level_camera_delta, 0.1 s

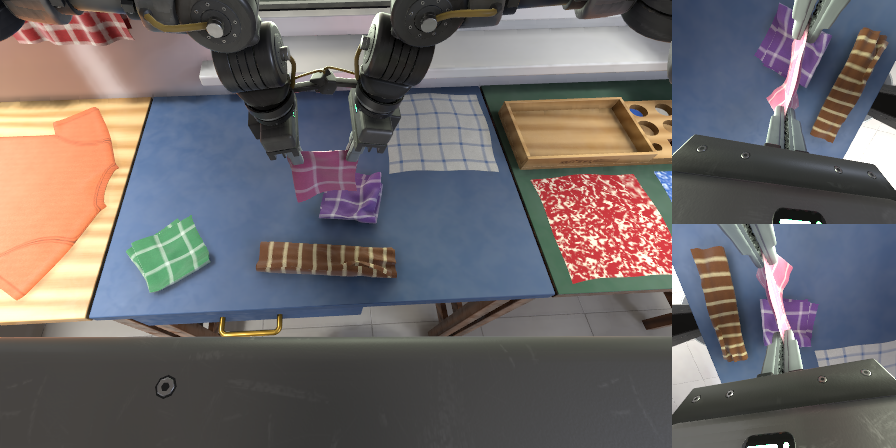R 31 466 395, -22 97 4, -8 -6 100, 4. L -70 466 387, 16 98 9, 8 8 -99, 3. Base. Head 0 62. Camera 1415, 0 88 47, 100 0 0

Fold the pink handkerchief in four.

R502500500500500500496 L502500500500500500502 B500500526 E499500
